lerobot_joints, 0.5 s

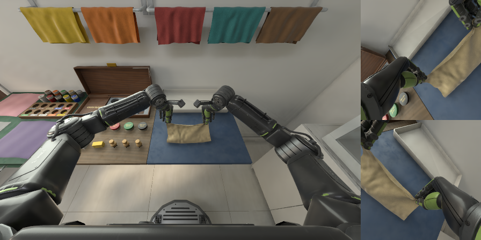R joints 56 32 -55 93 47 -85 35, 534 -141 898, -22 -5 -97, 95 21 -23, 0, tips 15 40 125, 23 51 126, 4 50 126, -12 47 122, -28 49 109. L joints 68 26 -72 90 53 -80 45, 533 69 902, -22 7 -97, -94 25 23, 0, tips 15 -48 124, 24 -49 125, 5 -45 125, -13 -47 122, -28 -49 109. Torso joints 438. Base. Head 0 49. Camera 103 0 1404, 66 0 -75, 0 -100 0
{"right_j1.pos": 55.7, "right_j2.pos": 31.7, "right_j3.pos": -55.3, "right_j4.pos": 93.4, "right_j5.pos": 47.3, "right_j6.pos": -85.2, "right_j7.pos": 35.0, "right_grip.pos": 0, "right_thumb_x.pos": 15.2, "right_thumb_y.pos": 40.5, "right_thumb_z.pos": 125.3, "right_index_x.pos": 23.2, "right_index_y.pos": 51.0, "right_index_z.pos": 126.0, "right_middle_x.pos": 4.2, "right_middle_y.pos": 49.9, "right_middle_z.pos": 126.4, "right_ring_x.pos": -12.4, "right_ring_y.pos": 46.9, "right_ring_z.pos": 121.7, "right_little_x.pos": -28.0, "right_little_y.pos": 48.9, "right_little_z.pos": 109.3, "left_j1.pos": 67.7, "left_j2.pos": 25.6, "left_j3.pos": -72.5, "left_j4.pos": 89.6, "left_j5.pos": 52.6, "left_j6.pos": -80.1, "left_j7.pos": 45.1, "left_grip.pos": 0, "left_thumb_x.pos": 14.7, "left_thumb_y.pos": -47.7, "left_thumb_z.pos": 124.2, "left_index_x.pos": 24.5, "left_index_y.pos": -49.0, "left_index_z.pos": 125.3, "left_middle_x.pos": 4.8, "left_middle_y.pos": -45.2, "left_middle_z.pos": 124.6, "left_ring_x.pos": -12.8, "left_ring_y.pos": -47.3, "left_ring_z.pos": 121.7, "left_little_x.pos": -27.9, "left_little_y.pos": -49.1, "left_little_z.pos": 109.3, "t1.pos": 437.9, "forward.pos": 0.0, "left.pos": 0.0, "turn_left.pos": 0.0, "pan.pos": 0.1, "tilt.pos": 48.7}

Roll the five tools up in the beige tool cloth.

{"right_j1.pos": 54.3, "right_j2.pos": 36.0, "right_j3.pos": -53.3, "right_j4.pos": 105.0, "right_j5.pos": 44.3, "right_j6.pos": -85.6, "right_j7.pos": 40.3, "right_grip.pos": 0, "right_thumb_x.pos": 17.5, "right_thumb_y.pos": 63.9, "right_thumb_z.pos": 115.9, "right_index_x.pos": 19.7, "right_index_y.pos": 36.6, "right_index_z.pos": 120.0, "right_middle_x.pos": 4.5, "right_middle_y.pos": 42.8, "right_middle_z.pos": 122.8, "right_ring_x.pos": -12.4, "right_ring_y.pos": 46.8, "right_ring_z.pos": 121.7, "right_little_x.pos": -28.0, "right_little_y.pos": 48.9, "right_little_z.pos": 109.4, "left_j1.pos": 69.3, "left_j2.pos": 29.9, "left_j3.pos": -71.9, "left_j4.pos": 101.0, "left_j5.pos": 49.5, "left_j6.pos": -81.3, "left_j7.pos": 51.4, "left_grip.pos": 0, "left_thumb_x.pos": 17.1, "left_thumb_y.pos": -66.4, "left_thumb_z.pos": 116.1, "left_index_x.pos": 19.7, "left_index_y.pos": -37.1, "left_index_z.pos": 120.3, "left_middle_x.pos": 4.8, "left_middle_y.pos": -41.0, "left_middle_z.pos": 122.5, "left_ring_x.pos": -12.8, "left_ring_y.pos": -47.5, "left_ring_z.pos": 121.8, "left_little_x.pos": -27.9, "left_little_y.pos": -49.1, "left_little_z.pos": 109.3, "t1.pos": 437.9, "forward.pos": 0.0, "left.pos": 0.0, "turn_left.pos": 0.0, "pan.pos": 0.1, "tilt.pos": 48.7}
